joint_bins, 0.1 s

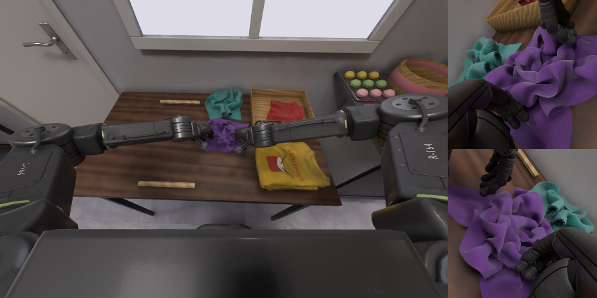R joints 85 37 -116 114 32 -51 80, 480 -70 799, 0 0 -100, 92 40 0, 36, tips 13 15 105, 18 64 105, 3 64 106, -10 64 102, -23 66 92. L joints 69 42 -95 110 38 -53 55, 496 75 798, 0 1 -100, -87 49 1, 40, tips 13 -13 104, 17 -66 106, 3 -66 105, -11 -66 102, -23 -68 92. Torso joints 680. Base. Head 0 58. Camera 123 0 1336, 53 0 -85, 0 -100 0

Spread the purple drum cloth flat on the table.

126 127 128 127 126 127 130 114 128 128 128 128 128 128 128 128 128 128 128 128 128 128 128 127 127 128 126 127 129 128 127 128 128 128 128 128 128 128 128 128 128 128 128 128 128 128 128 128 128 128 128 128
